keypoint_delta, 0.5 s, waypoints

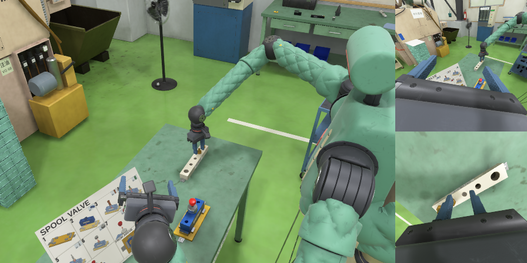R 14 1068 1255, 5 100 -6, -70 -1 -71, 39. L -124 602 573, -20 19 96, 95 27 14, 110. Base. Camera 1169, 0 60 80, 100 -1 0

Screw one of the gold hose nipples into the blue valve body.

R506512551471501525505501502 L500500501
